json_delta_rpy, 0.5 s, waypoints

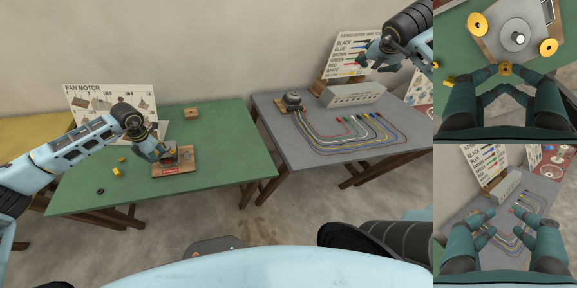R 523 -610 1239, 47 -67 -57, -82 -58 0, 28, tips 18 -22 131, 19 22 131, -19 22 131, -19 -23 131. L 484 186 939, 0 0 -100, -49 -87 0, 17, tips 19 17 130, 19 -16 130, -19 -4 126, -19 5 126. Base. Camera 128 -15 1444, 60 -10 -79, -17 -99 0

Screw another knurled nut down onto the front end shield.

{"right": {"position": {"x": -0.1, "y": 0.4, "z": 0.3}, "thumb": {"thumb_x": 0.0, "thumb_y": -0.2, "thumb_z": 0.0}, "index": {"index_x": 0.0, "index_y": -0.1, "index_z": 0.1}, "middle": {"middle_x": 0.0, "middle_y": 0.3, "middle_z": 0.1}, "ring": {"ring_x": 0.0, "ring_y": 0.7, "ring_z": -0.1}}, "left": {"position": {"x": -0.6, "y": 0.4, "z": 0.5}, "rotation": {"roll": -0.1, "pitch": 0.0, "yaw": 0.1}, "grip": 0.19, "thumb": {"thumb_x": -0.1, "thumb_y": 3.4, "thumb_z": 0.2}, "index": {"index_x": 0.0, "index_y": -3.3, "index_z": 0.1}, "middle": {"middle_x": 0.0, "middle_y": -3.4, "middle_z": 0.3}, "ring": {"ring_x": 0.0, "ring_y": 3.3, "ring_z": 0.2}}}
